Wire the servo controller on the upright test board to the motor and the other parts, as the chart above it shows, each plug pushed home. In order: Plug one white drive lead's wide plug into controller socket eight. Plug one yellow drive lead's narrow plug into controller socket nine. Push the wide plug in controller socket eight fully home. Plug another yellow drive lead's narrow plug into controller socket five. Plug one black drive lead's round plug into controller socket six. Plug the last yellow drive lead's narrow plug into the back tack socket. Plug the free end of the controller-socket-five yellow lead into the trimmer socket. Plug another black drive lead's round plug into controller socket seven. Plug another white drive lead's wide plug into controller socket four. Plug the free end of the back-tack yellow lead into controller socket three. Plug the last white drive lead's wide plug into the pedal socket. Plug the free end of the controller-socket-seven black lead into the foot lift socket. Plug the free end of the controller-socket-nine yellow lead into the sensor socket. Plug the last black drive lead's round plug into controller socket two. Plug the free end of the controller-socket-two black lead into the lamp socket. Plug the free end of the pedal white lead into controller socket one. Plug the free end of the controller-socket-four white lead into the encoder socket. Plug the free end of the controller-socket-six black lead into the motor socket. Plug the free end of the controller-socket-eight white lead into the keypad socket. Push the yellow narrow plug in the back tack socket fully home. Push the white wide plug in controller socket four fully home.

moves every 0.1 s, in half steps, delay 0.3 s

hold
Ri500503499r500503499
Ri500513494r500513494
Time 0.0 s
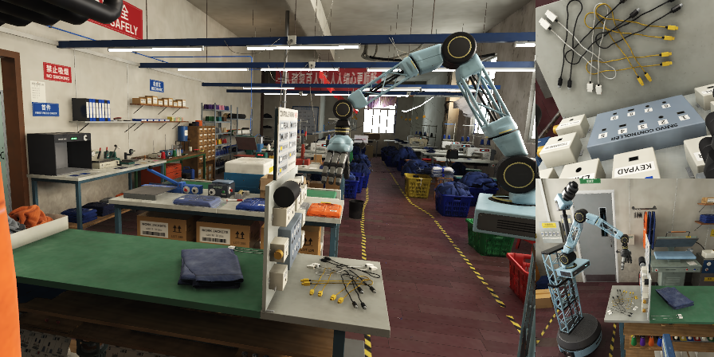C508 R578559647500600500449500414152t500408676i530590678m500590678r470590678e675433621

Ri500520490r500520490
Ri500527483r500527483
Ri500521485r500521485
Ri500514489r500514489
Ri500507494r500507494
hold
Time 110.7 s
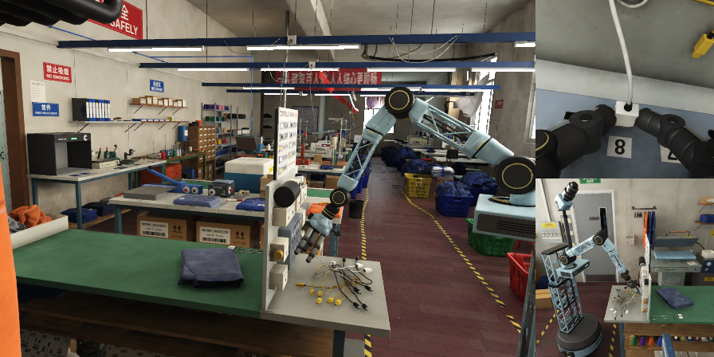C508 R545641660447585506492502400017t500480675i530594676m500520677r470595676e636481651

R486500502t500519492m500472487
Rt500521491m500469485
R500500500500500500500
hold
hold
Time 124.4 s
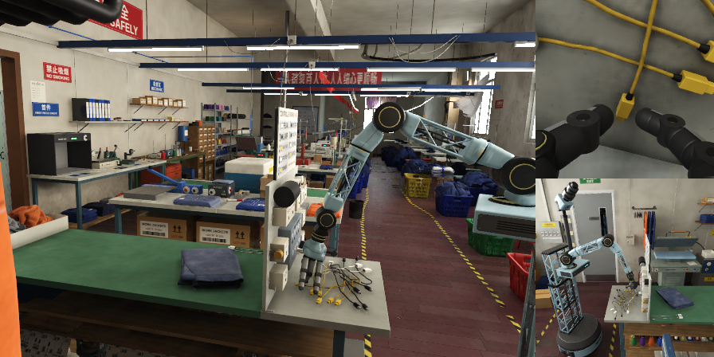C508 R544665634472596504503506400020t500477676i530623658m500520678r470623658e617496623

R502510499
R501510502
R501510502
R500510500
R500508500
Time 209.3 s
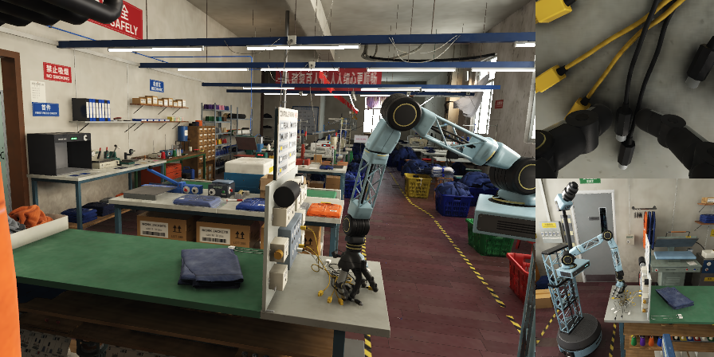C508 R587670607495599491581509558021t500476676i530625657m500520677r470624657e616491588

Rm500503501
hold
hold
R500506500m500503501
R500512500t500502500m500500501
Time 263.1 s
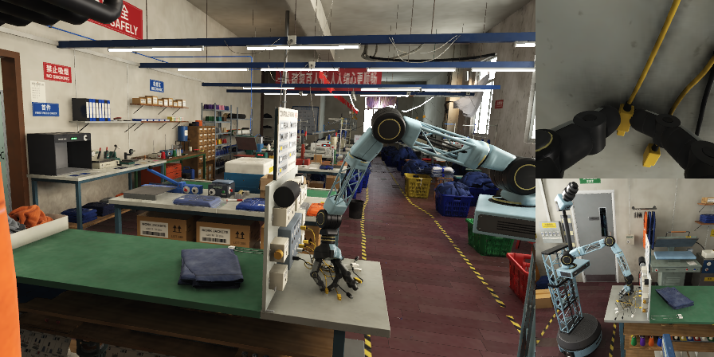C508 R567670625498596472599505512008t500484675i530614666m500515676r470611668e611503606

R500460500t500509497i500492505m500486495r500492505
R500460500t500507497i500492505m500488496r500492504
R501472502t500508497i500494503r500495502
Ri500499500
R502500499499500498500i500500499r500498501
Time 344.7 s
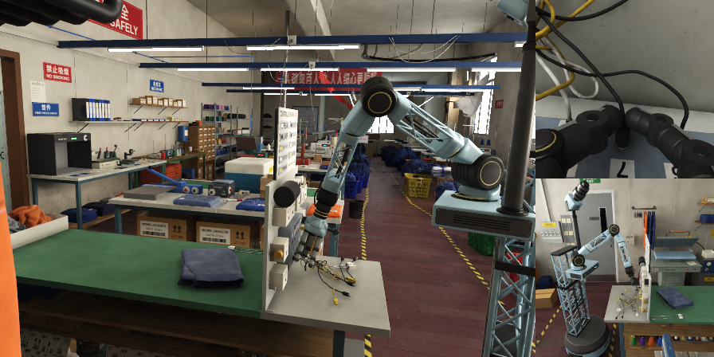C508 R545643647469595504486499401001t500486675i530609669m500510677r470614665e597478593

R480498498t500518492m500475486r500495503
R480498498501500502500t500520491m500472484r500493504
R480498498t500522489m500469482e497506493
hold
R482498499i500504497r500497501
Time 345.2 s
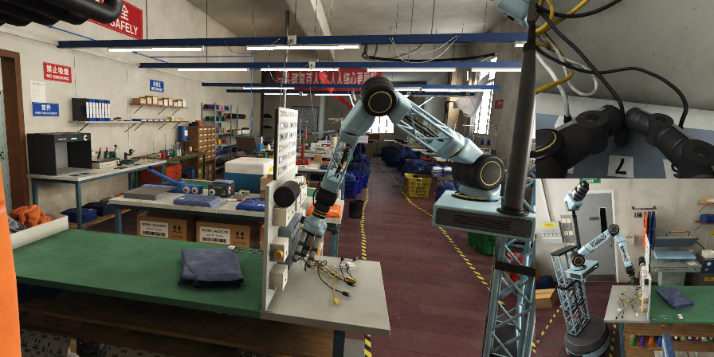C508 R544643647470595504485500401000t500486675i530604673m500510677r470604672e597478593

R482500499r500497501
Rt500521490r500497501
Rr500496501
hold
R488498497
R489498496i500506497
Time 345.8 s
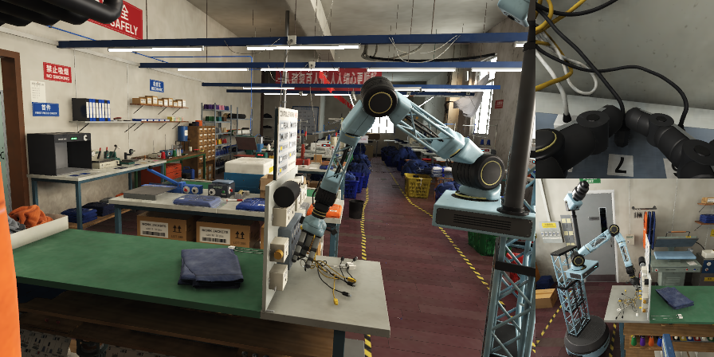C508 R544643647470595505485500401000t500486675i530602674m500510677r470595676e596479592

R490500498t500515493m500478488r500508497
Rt500503498i500511492m500495496r500520489
R490498498t500495501i500515489m500507501r500523486
Rt500493501m500508501r500519487
Rt500493501i500512490m500509501r500512491
Rt500495501m500504501r500507494
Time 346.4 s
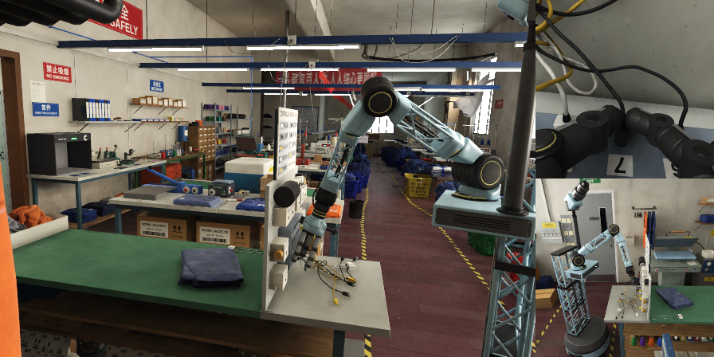C508 R544643647469595505485500401002t500486675i530610669m500511677r470607670e596478592

hold
Rt500499500r500502498
Rm500499500
Rt500501500
hold
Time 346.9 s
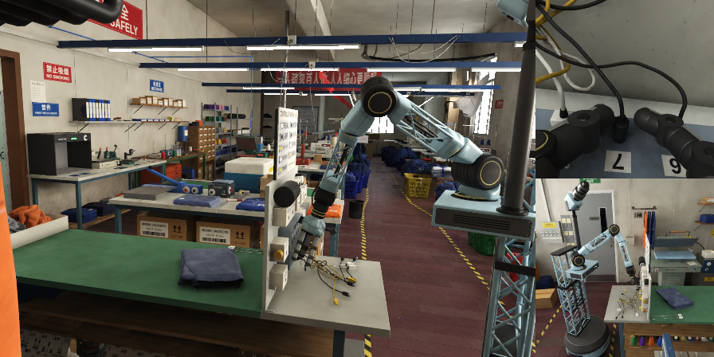C508 R542643646469595504486500401018t500478676i530624657m500519678r470623658e596478592

Rt500502500
R502500499t500500499m500502500
R505500498t500498499m500503500
R512498497m500503500
R522494495
R533488494t500499500m500502500
R542478492499500498500t500496500m500505500
R551468493t500492500m500508500
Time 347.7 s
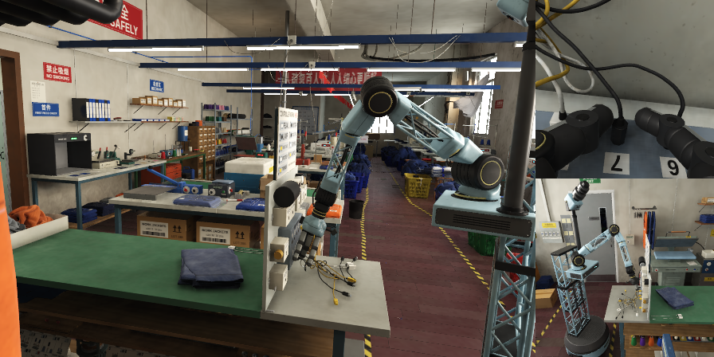C508 R544643646469595504486500401021t500476676i530624657m500521678r470624657e597477591

R562458497499502494500t500490500m500510500
R568450501499502487500t500489500m500511500e545440509
R571444508497502484500t500488500m500511500e545450487
R574440514496502480500t500488500m500512500e542458475
R574438515497504477500t500488500m500512500e542460475
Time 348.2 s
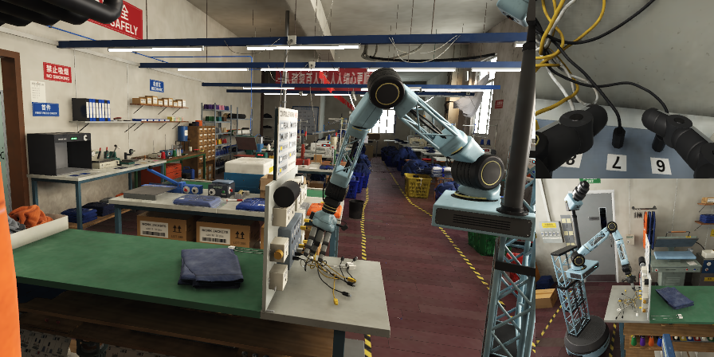C508 R558634644471596504485500401039t500468676i530624657m500530678r470624657e606466591

R575436517496504476500t500488500m500512500e541464473
R576436519496504476500t500487500m500511500e538472468
R576434519496504476500t500487500m500511500e535478465
R577436516496504476500t500487500m500511500
R576436519496504476500t500488500m500512500
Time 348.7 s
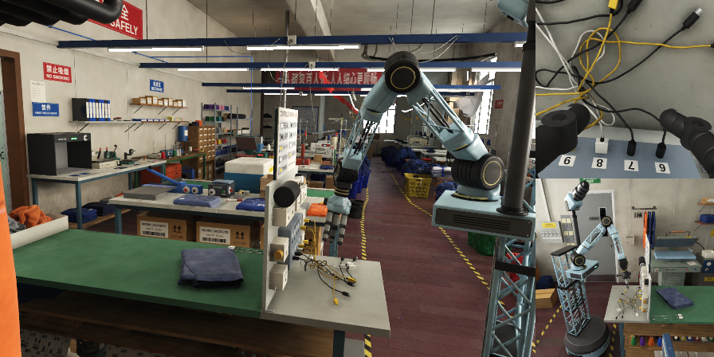C508 R578618648488599501483499401073t500451676i530625657m500548678r470624657e617455585

R576436519496504476500t500488500m500512500
R576436519496504476500t500487500m500512499
R573440518497504477500t500489500m500511499
R566444517497504477500t500491500m500508500
R551456512498502481500
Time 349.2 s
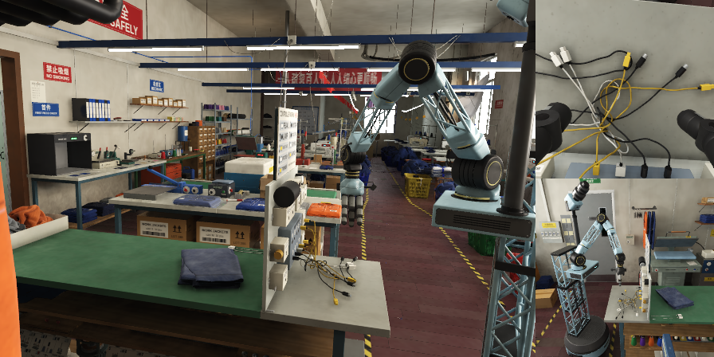C508 R598600652508600497480499402109t500433676i530625657m500566679r470624657e627448579

R532472508499500487500m500502500
R516486506499500492500
R506496504
R501500502
hold
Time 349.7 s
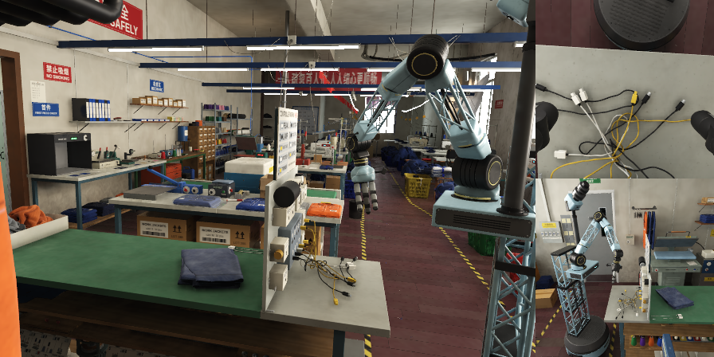C508 R612589655521598495478499403129t500423676i530625657m500575678r470624657e631446578

R501500502502502499500t500503500m500499500
R503512512503504501500t500506500m500495500
R506526524504508505500t500509500m500492500
R509544540508512508500t500510500m500490500
R512558552511516510500t500508500m500489500
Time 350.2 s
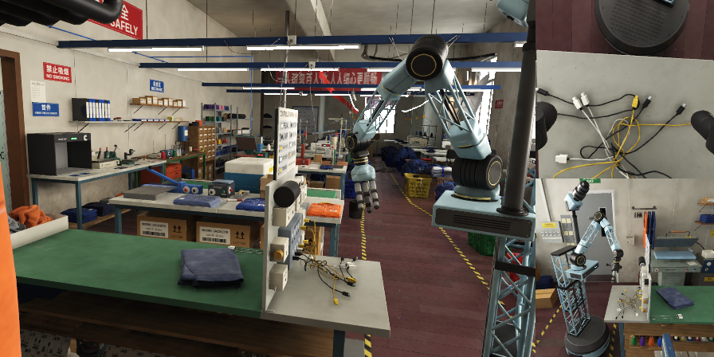C508 R613589656522597495477500403128t500424676i530625657m500575678r470624657e629447578

R514566557514518511500t500506500m500489500
R515566559516518511500t500505500m500489500
R516566561516518511500t500506500m500489500
R515566559516518511500t500507500m500489500
R513566560516518511500t500508500m500489500
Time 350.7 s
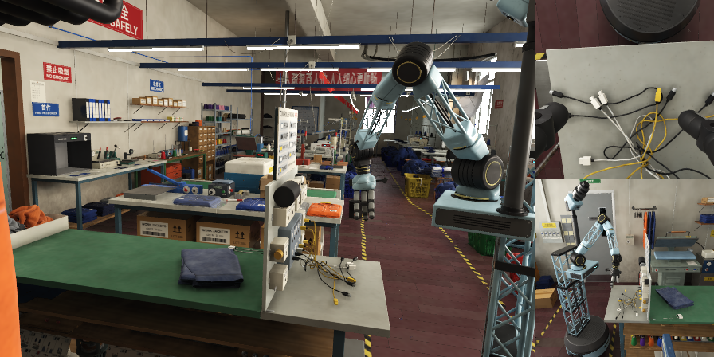C508 R615603668515599501464506407101t500435676i530625657m500559678r470624657e617454588

R513566560517516508500t500509500m500488500
R514566557517516508500t500509500m500488500
R512564558517516508500t500508500m500488500
R511560554517514508500t500509500m500489500
R511556550516514506500t500510500m500489500
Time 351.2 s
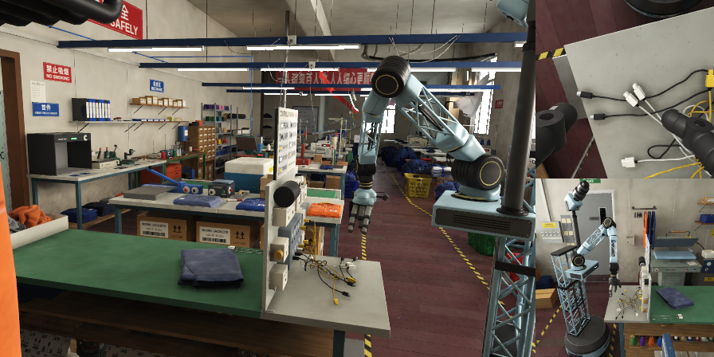C508 R619622684509599512449515416074t500445676i530625657m500542678r470624657e606463606

R511552545513512505500t500512500m500489500
R509552546513512505500t500512500m500495500
R508554549515512504500t500512500m500495500e451580513
R508560553515512504500t500512500e451586517
R510562552515512504500t500512500e456586524
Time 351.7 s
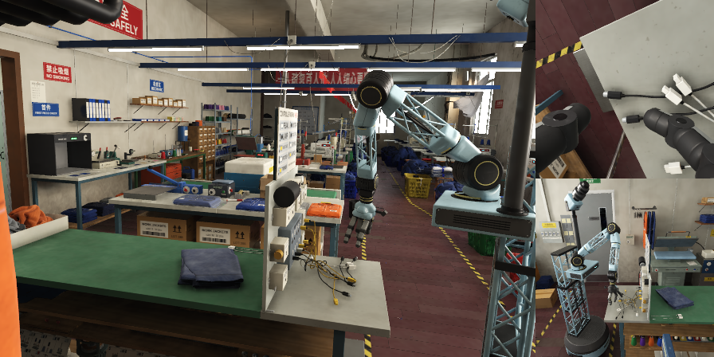C508 R622637698506597524437523426043t500459676i530625657m500525678r470624657e598475622

R509558540512510503500t500506498i500498502m500491497r500499501e463578516
R503550523508506503500t500502500i500501500m500499500r500501500e468570501
R500536509505502502500t500503500
R499522503t500506499i500498501m500495499r500498502
R500512500t500512496i500494505m500484494r500493506
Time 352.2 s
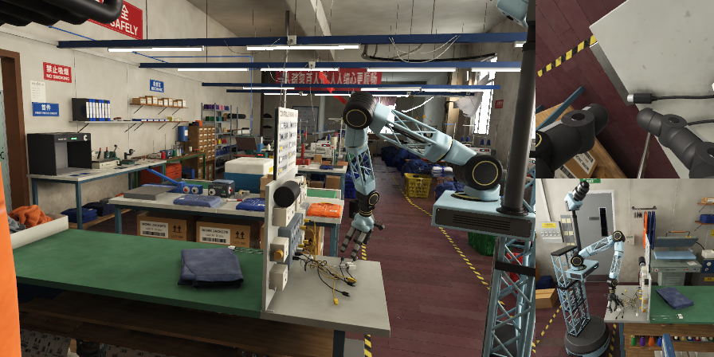C508 R624653710507594534429529436022t500473676i530624657m500518677r470624657e587495628

Rt500501500i500502498m500502500r500500499
Ri500503497r500502498
Ri500503497
Ri500505496
R502502499i500507494m500502501
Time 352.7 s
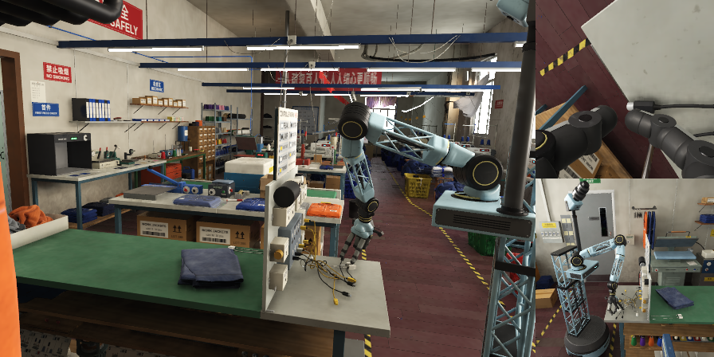C508 R624658711506593536428529437011t500480674i530619662m500514676r470622659e585500626

R502506499499498498500i500507494
R503508501
R501508502
R500506500
R499506498
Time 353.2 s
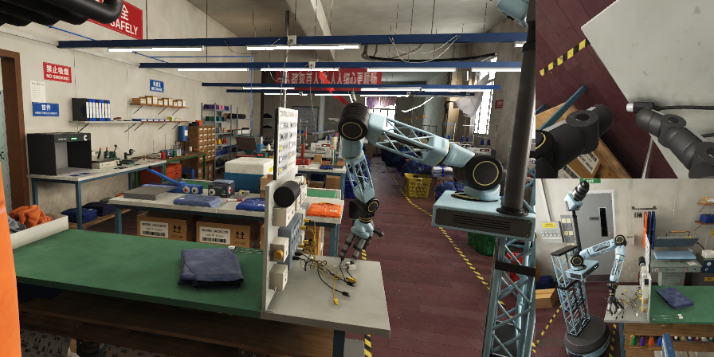C508 R624659711507593536429530436021t500477676i530624658m500521678r470625657e585501626

R500508500i500502498
R500508500
R500498500
hold
hold
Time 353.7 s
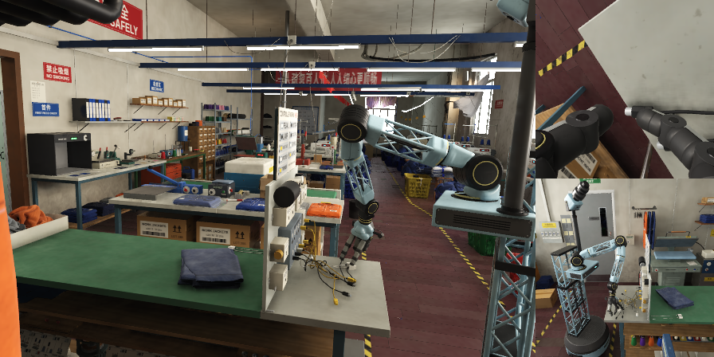C508 R624660711507593535429529436022t500477676i530625657m500522678r470625657e584503627

Ri500499501
hold
Ri500498501
hold
R500504500i500501499
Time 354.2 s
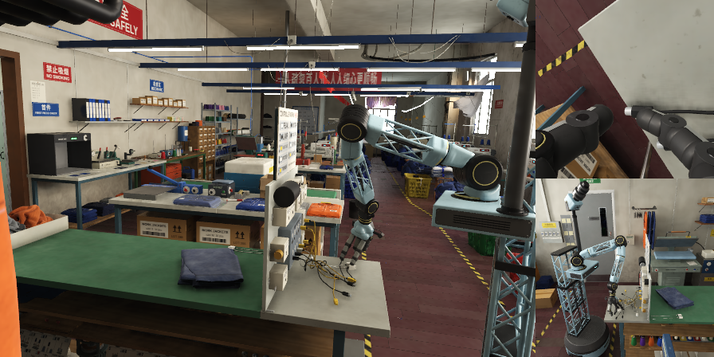C508 R624660711507593535429529436022t500477676i530625657m500522678r470625657e584502627

R501504497i500500499
R502502490i500499501
R503502486i500499501
R503504486i500501500
R501506487i500498502
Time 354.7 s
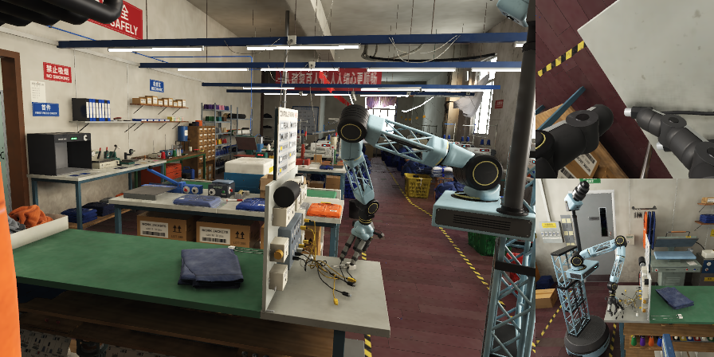C508 R624660710506593535429529436022t500477676i530625656m500522678r470625657e584503626

R501506487i500498502
R501506487
R501508488i500497502
R502510490i500497503
R501510493i500496503
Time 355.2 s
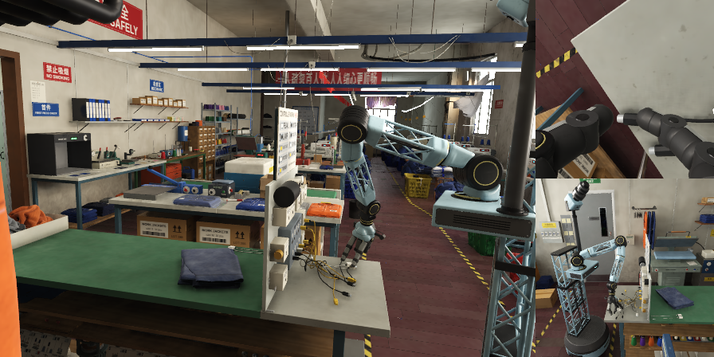C508 R625661706506594535429529436022t500477676i530626655m500522678r470625657e583504622

R501496493i500498502
R500472496i500500499
R502468499i500502499
R500482500
hold
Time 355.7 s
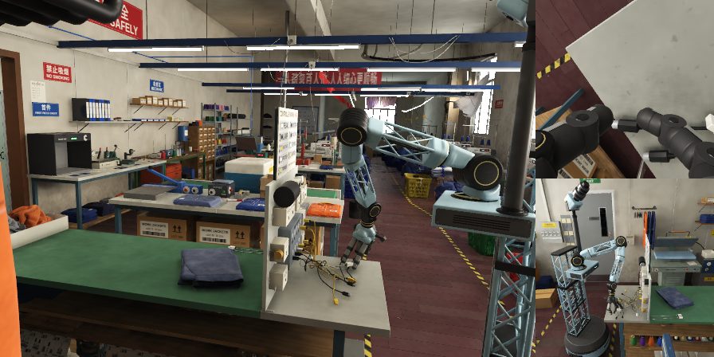C508 R625660704507593536429530436022t500477676i530623658m500522678r470625657e583503619

R500500500
hold
hold
R500492500
R499480503
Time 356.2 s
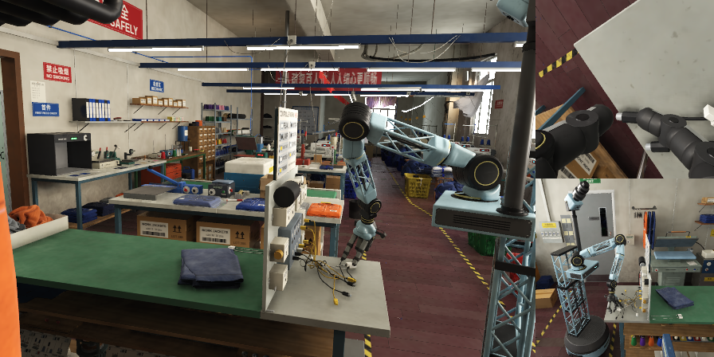C508 R625658704507593536429530436022t500477676i530625657m500522678r470625657e584500619

R497474514501502502500
R497474528501506502500
R493484544498510501500
R492498556498512501500
R497514547500510500500
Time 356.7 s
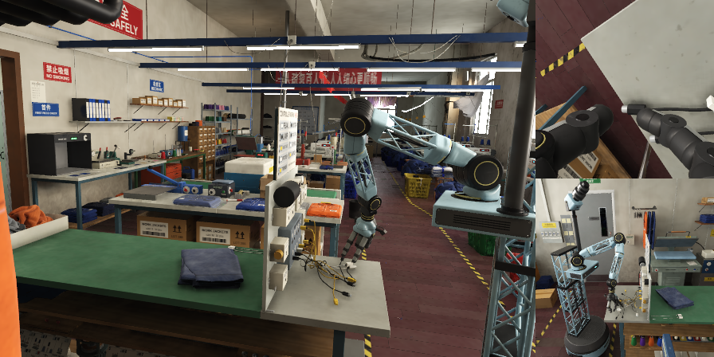C508 R625653707507593536428529438022t500477676i530625657m500522678r470625657e587494623

R496524526500506500500
R497522508
R501518502
hold
hold
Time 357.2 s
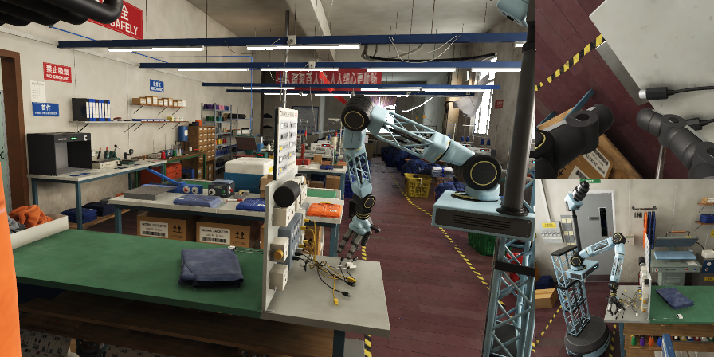C508 R623656716509593535423529443022t500477676i530625657m500522678r470625657e590492637

hold
R500500500
hold
R497504499
R497508499
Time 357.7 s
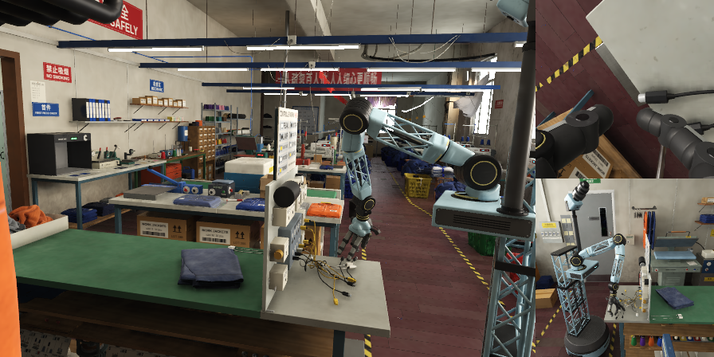C508 R624657716509593535423529443022t500477676i530625657m500522678r470625657e589495637

R498508501
R500508500
R502506499
R500508500
R500500500
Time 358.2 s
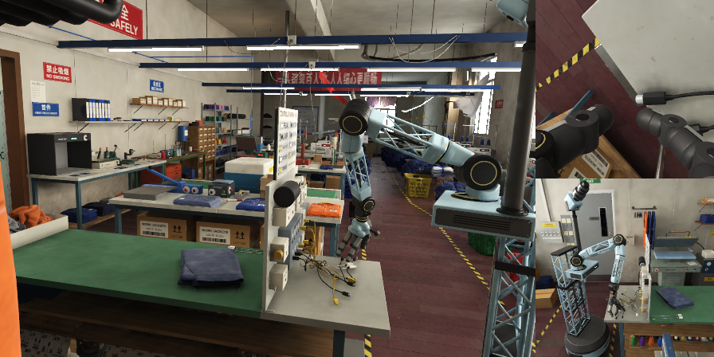C508 R623659716509593535423529443022t500477676i530625657m500522678r470625657e588497637

hold
hold
hold
hold
hold
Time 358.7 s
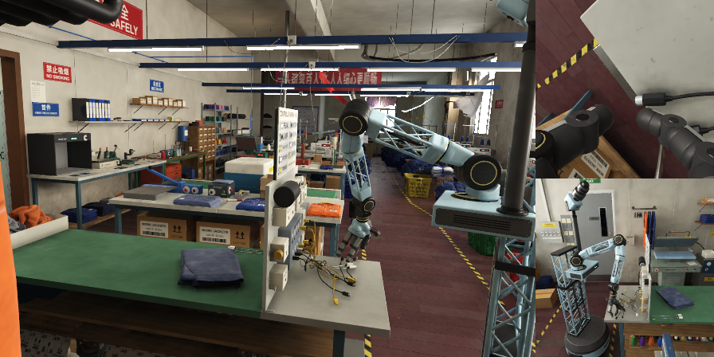C508 R623659716509593534423528443022t500477676i530625657m500522678r470625657e588496637

R501502502
R499504503
R497504508502500499500
R496502511
R495502513i500498501
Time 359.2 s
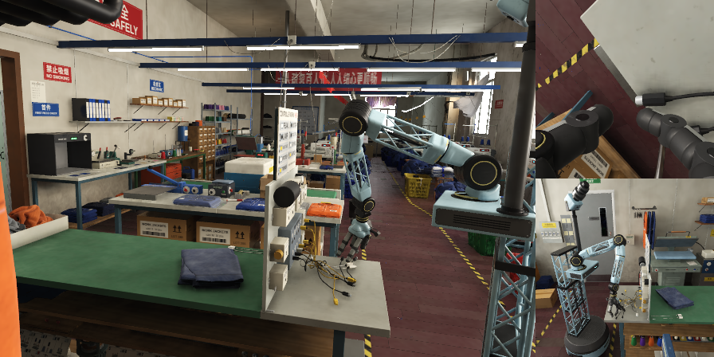C508 R623659716509593534423528443022t500477676i530625656m500522678r470625657e588497637

R496504515
R496504515
R497506512i500497502
R496506511i500499501
R495506509i500500501
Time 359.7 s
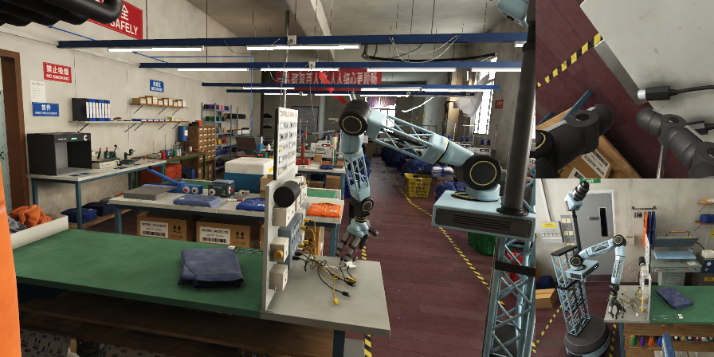C508 R622660719509593535423528443022t500477676i530625656m500522678r470625657e589497640

R495506509
R495504509i500501500
R498484505
R501466502
R503472501
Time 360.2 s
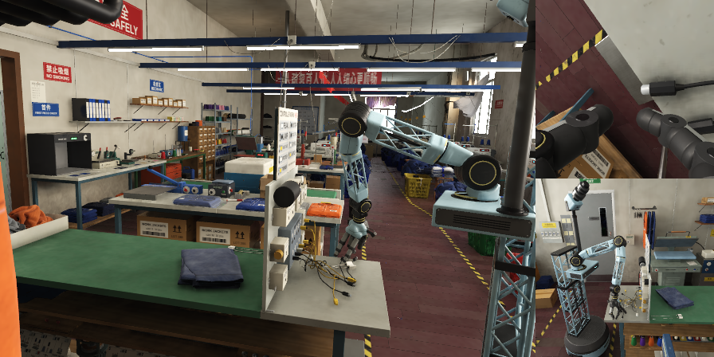C508 R621662722509593535423529443022t500477676i530625657m500522678r470625657e589498643

hold
hold
hold
hold
hold
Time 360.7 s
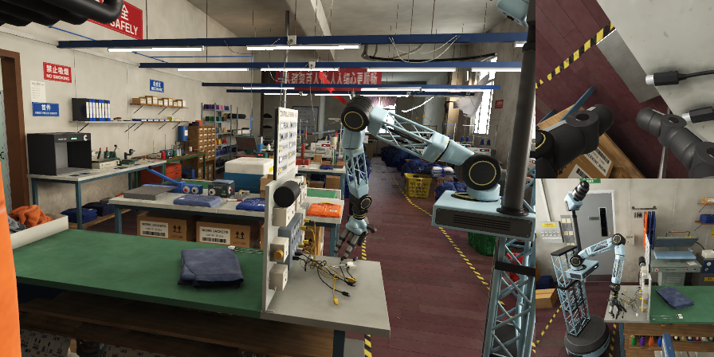C508 R621657723509593535423529443022t500477676i530623658m500522678r470625657e592493644

hold
hold
hold
hold
hold
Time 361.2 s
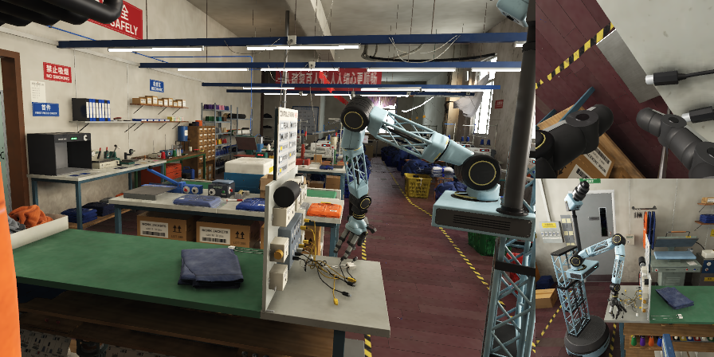C508 R621657723509593535423529443022t500477676i530623658m500522678r470625657e592493644

R505486498t500496500m500503500
R510472493500504500500
R512460482499520503500t500497500
R511456469498538505500
R503460457497558508500
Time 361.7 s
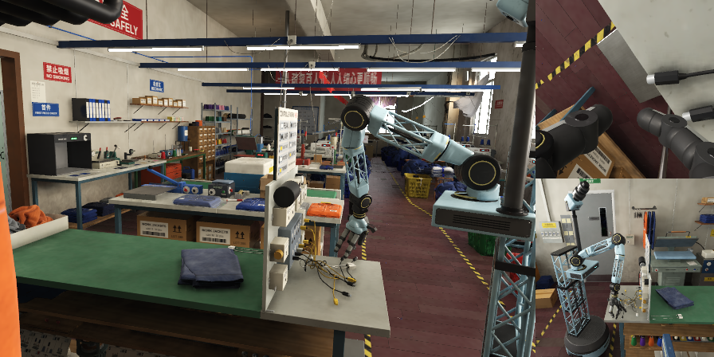C508 R621654722509593535423529444026t500474676i530623658m500523678r470625657e594489644

R494466446497572512500
R485470441497580514500
R479474437499584513500
R475474439501584513500
R472476440503584512500
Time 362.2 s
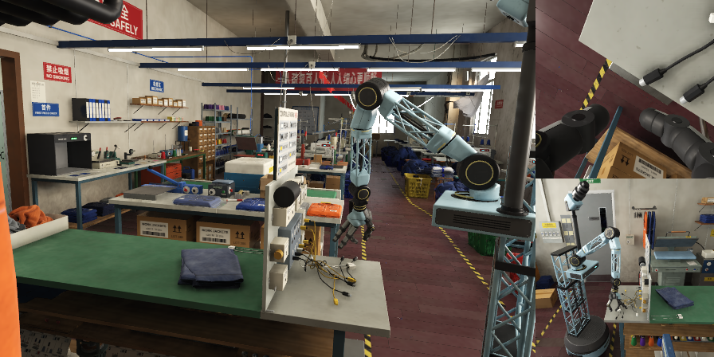C508 R622645712517594528404521485028t500473676i530623658m500524678r470625657e608472653

R464478444505582511500
R458484449506578508500
R451506463505560507500
R451532478504542505500
R456558495501522502500
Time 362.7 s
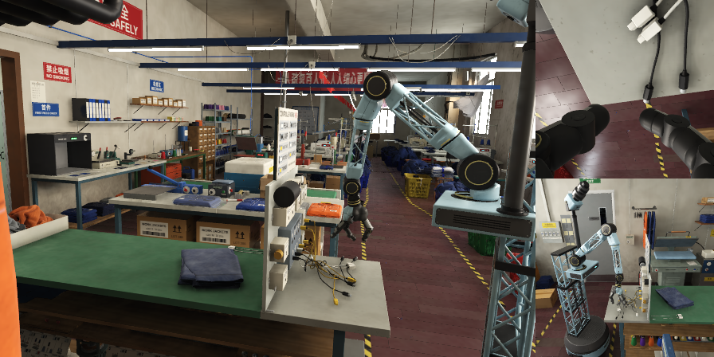C508 R613638694524596516423508564028t500473676i530623658m500524678r470625657e615462650

R462572503
R473562508
R483542505
R492518501501500502500
hold
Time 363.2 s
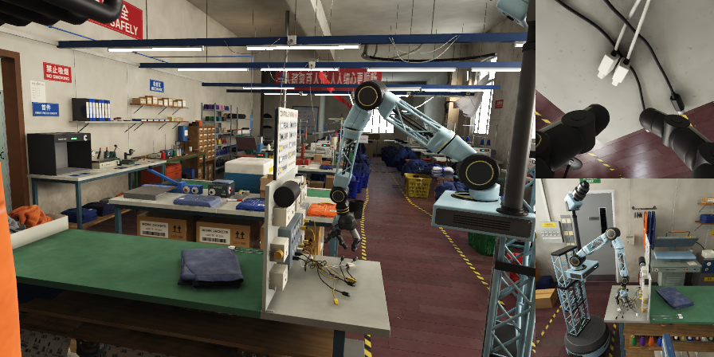C508 R602652692525596513438506578028t500473676i530623658m500524678r470625657e604476652

hold
R500500500
R500500500
R505492498
R512484493497498499500t500501500m500498500
R532484479494496496500t500502500i500501499m500497499
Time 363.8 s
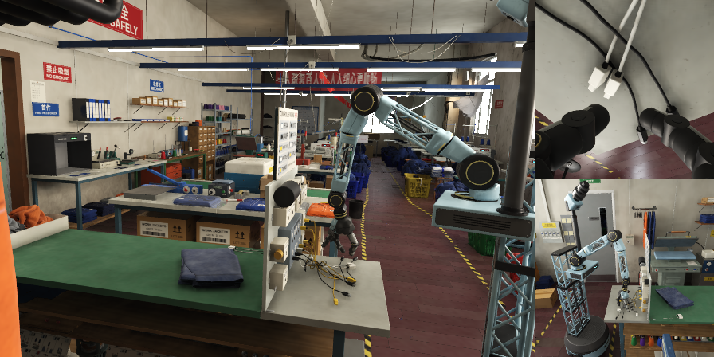C508 R601654693525596513438506578028t500473676i530623658m500524678r470625657e603478652

R552490469489494496500t500507498i500499501m500489496r500496504
R564496461487492495500t500502500i500501498m500498500r500501500
R568498457486492493500t500504499i500501499m500495499r500499501e524488529
R569502454487492490500t500499501i500503498m500504502r500501499e518492527
R568500457487492490500e515494524
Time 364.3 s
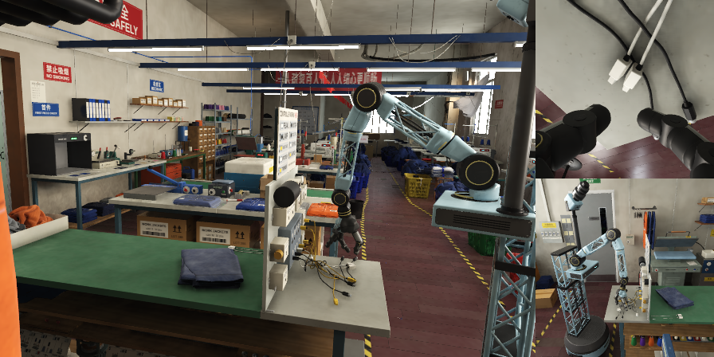C508 R609652687526596509435511575018t500477675i530622659m500518676r470624658e607473654

R568500457485494491500r500503497e514498522
R565504459486494493500e511502521
R548514470490496493500e500514520
R529522481494498496500
R513526490497498497500
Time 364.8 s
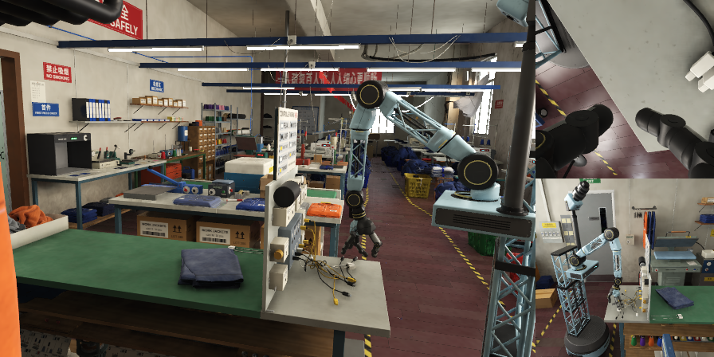C508 R626652677533595501431523569021t500476676i530624657m500521678r470623659e611472659

R505522498
R500512500
hold
hold
hold
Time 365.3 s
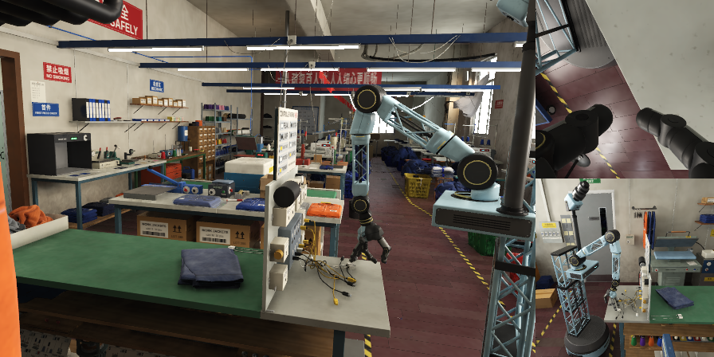C508 R634657672536593497430529565022t500476676i530625657m500521678r470622659e609477662

hold
R498504501500502500500
R498508501
R501508502
R501506502
R500506500
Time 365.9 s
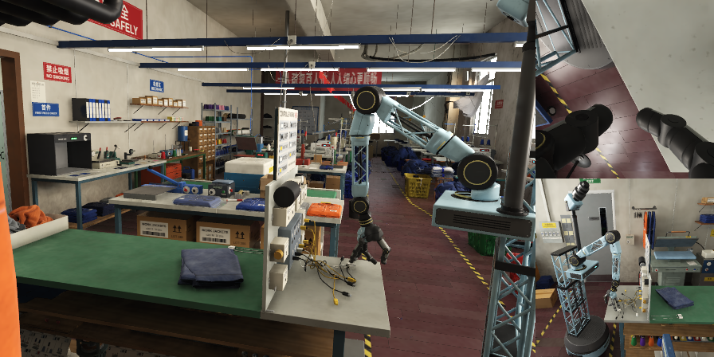C508 R633658672536593497431529566022t500476676i530625657m500521678r470622659e608478662

R500506500
R500506500
R500508500
R500500500500500500500i500499501
R500498500499500498500
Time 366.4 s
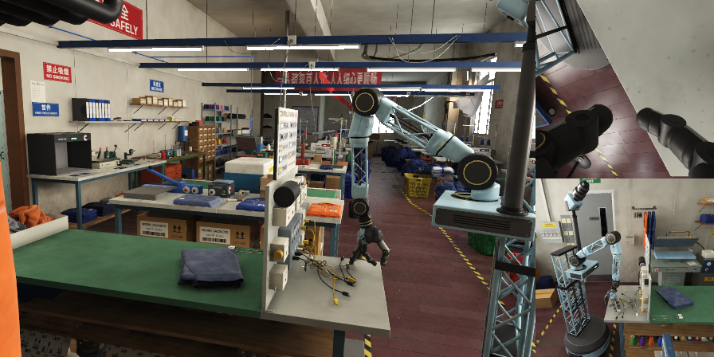C508 R633660672535594497431528566022t500476676i530625656m500521678r470622659e607480663

hold
R500500500
hold
hold
R501500493
